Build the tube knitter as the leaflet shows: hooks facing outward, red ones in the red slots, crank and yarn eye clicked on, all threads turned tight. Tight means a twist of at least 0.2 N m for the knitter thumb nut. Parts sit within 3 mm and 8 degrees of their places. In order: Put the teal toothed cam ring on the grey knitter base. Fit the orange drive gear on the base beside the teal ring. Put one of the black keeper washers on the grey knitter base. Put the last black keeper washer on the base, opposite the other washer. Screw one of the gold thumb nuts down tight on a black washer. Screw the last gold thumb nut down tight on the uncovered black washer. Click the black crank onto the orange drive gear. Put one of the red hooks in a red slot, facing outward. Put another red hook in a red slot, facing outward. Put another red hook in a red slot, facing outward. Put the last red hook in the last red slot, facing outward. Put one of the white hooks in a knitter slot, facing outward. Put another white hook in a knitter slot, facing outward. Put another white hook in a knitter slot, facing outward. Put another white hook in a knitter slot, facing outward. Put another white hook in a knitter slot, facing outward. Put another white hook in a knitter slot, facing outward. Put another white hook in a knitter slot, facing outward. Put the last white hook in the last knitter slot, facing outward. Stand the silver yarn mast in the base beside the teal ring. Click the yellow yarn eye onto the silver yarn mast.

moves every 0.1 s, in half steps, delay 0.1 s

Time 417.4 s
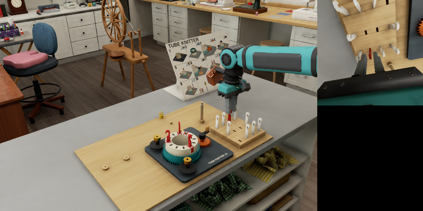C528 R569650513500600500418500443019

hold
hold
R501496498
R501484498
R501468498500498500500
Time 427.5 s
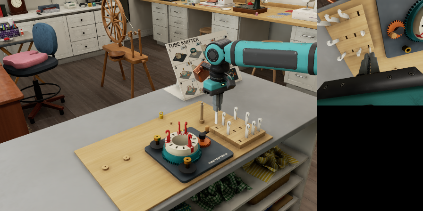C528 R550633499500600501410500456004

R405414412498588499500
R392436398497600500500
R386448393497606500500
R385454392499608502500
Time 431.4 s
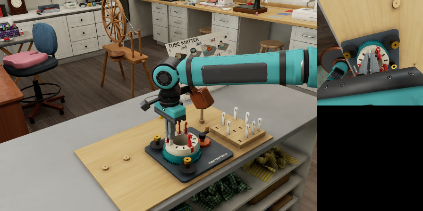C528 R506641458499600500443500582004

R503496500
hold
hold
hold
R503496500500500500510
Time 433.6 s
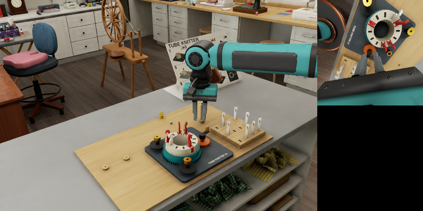C528 R540636478500600499400500501019

R627536568503404500500
R612534560501414498500
R588530548501432498500
R559528533501454498500
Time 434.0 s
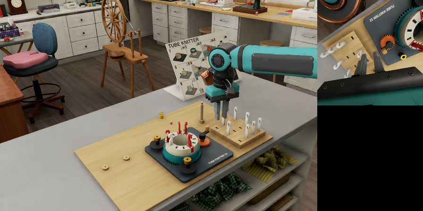C528 R558641487500600499410499457019

R535522517503474500500
hold
hold
R503500500500500500500
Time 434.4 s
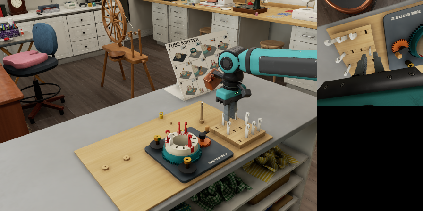C528 R563645490500600500418500443019

hold
hold
hold
hold
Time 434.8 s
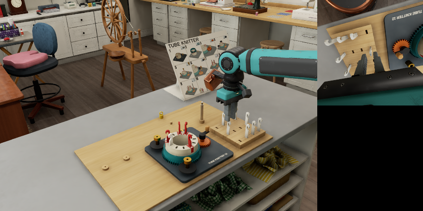C528 R564645490500600500418500443019

R500498497
hold
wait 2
R500510500
R500522500
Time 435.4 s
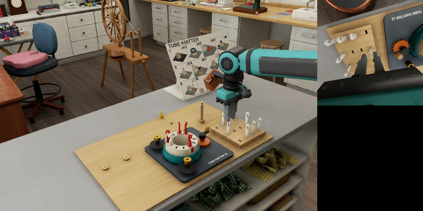C528 R563645490500600500418500443019

R500530500
R501528498
R501520498
R501512498500500500481
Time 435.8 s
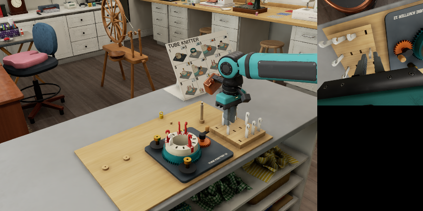C528 R563650490500600500418500443019

R501506498
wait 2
R501498498
R501480498
R498458496500502500500
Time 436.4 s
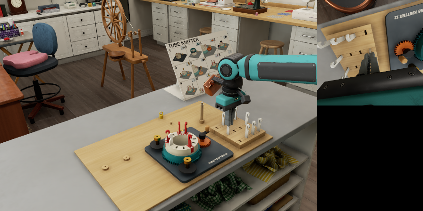C528 R563650490500600500418500443004

R485432487502510501500
R463418473502520501500
R428420448500540500500
R399434428500558500500
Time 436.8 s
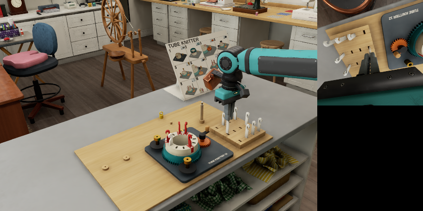C528 R558639487500600500413500452004

R376450413500570500500
R367460406499576502500
R364466403499578502500
R366468404499576502500
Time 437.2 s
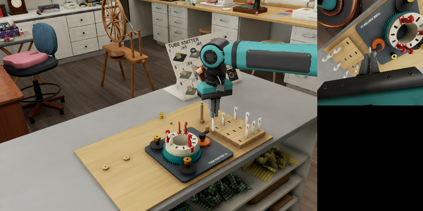C528 R537631473500600501400500491004

R378474412499570502500
R394478424499560502500
R412488437499552502500
R427498447499544502500
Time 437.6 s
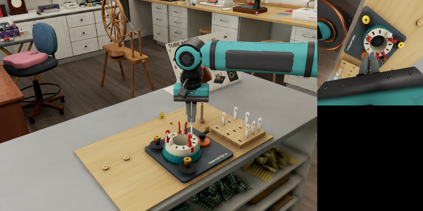C528 R520628461500600501403500524004

R445510460499532502500
R463518473499522502500
R481516486
hold
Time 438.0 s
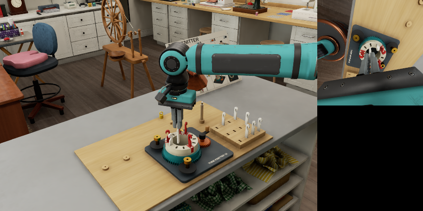C528 R510630454500600500409500542004

hold
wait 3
R504496501
hold
hold
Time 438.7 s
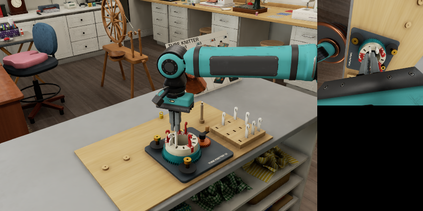C528 R510631454500600500410500543004

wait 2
R504504498
R504512498
R504526498
R504538498
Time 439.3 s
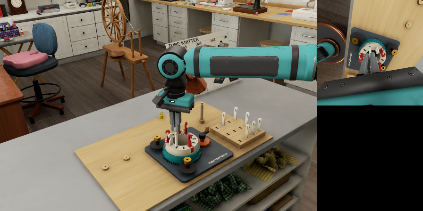C528 R510632454500600500410500543004

R503546500
R503550500
R503546500
R503540500
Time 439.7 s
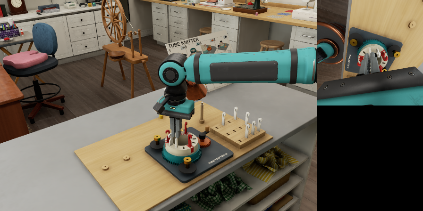C528 R510639454500600500410500543004

R503526500
R503518500
R503508500
R503500500
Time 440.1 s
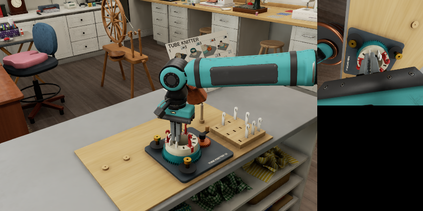C528 R510641454499600500409499543004

R503498500
hold
hold
R503498500500500500510
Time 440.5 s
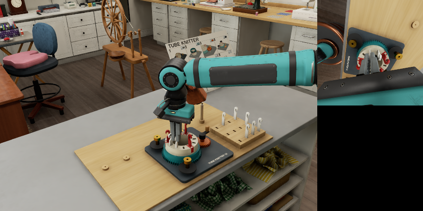C528 R510641454500600500410500543004

R503498500500500500509
hold
hold
R503494500
R503482500
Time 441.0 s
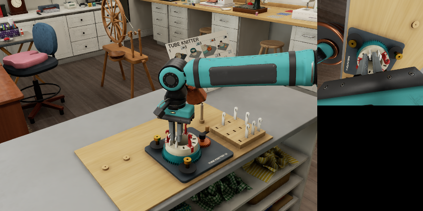C528 R510641454500600500410500543013

R503470500500498500500
R504464501500490500500
R508464507500478500500
R524470524500448500500
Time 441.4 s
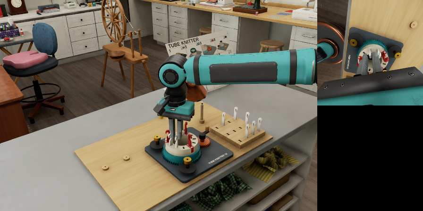C528 R511637454500600500408500540013

R546474545500420500500
R565486565500396500500
R578498578500388500517
R585510585500384500500
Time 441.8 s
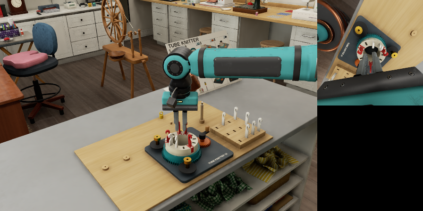C528 R519634464500600500401500488014

R588514588500382500500
R591516590502382501500
R590518592502382501500
R590518592502384501500
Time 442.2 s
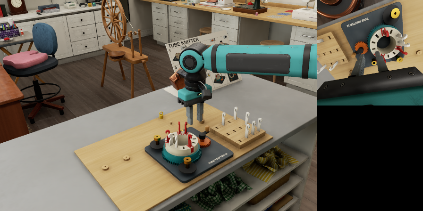C528 R532636476500600499424500435030

R588516590500384500500
R588516590500382500500
R588518590500382500500
R587520589502384501500
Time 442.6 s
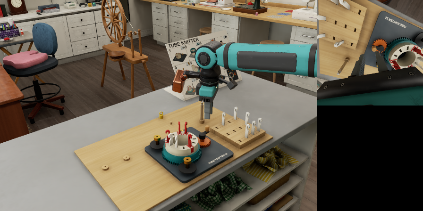C528 R548640493500600499489499401030

R581520581502392501500
R571518570503402500500
R553518552501422498500
R536516534501444498500
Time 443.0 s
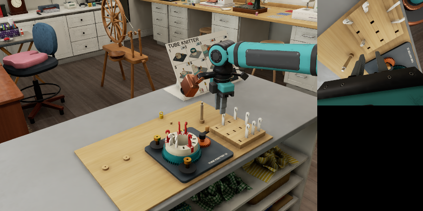C528 R560643506500600500545500411030

R518512519500468500500
R508506507500484500500
hold
R501498498
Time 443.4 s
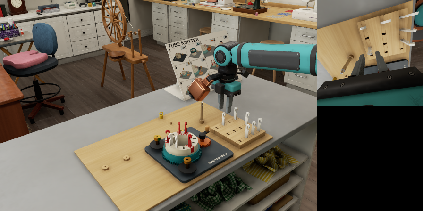C528 R562645508500600500557500418030

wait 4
R500498497
hold
hold
hold
R501514498
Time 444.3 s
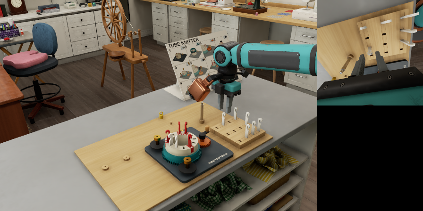C528 R562645508500600500557500418030

R501532498
R501546498
R501546498
R501534498
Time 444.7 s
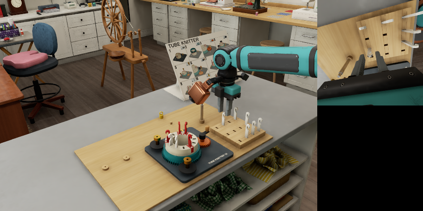C528 R562651508500600500557500418030

R501520498500502500470
hold
hold
hold
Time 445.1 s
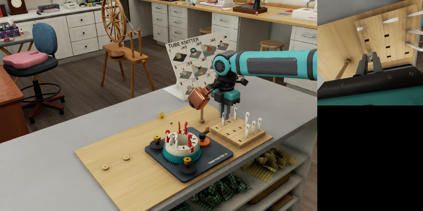C528 R562654508500600500557500418014

R503498497
R503486497
R503470497
R501456496500504500500
R497452495500514500500
